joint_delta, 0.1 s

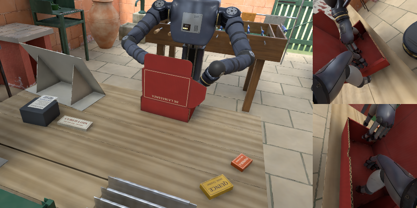R joints 56 22 -69 78 63 -52 -7, 594 -11 797, 1 0 -100, 57 82 1, 69, tips 15 4 124, 21 88 125, 4 88 125, -13 89 122, -27 90 109. L joints 58 25 -50 64 80 -83 -64, 604 147 843, 0 11 -99, 0 99 11, 33, tips 15 -23 124, 21 -71 125, 4 -71 125, -12 -72 122, -28 -74 109. Torso joints 672. Base. Camera 1594 269 1422, -81 -26 -52, -33 94 5

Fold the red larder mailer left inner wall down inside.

R495497498488504505490485t497507500i500500500m500502501r500500500l500500500 L524513511521512464516505t500503500i500498500m500498500r500498500l500498500
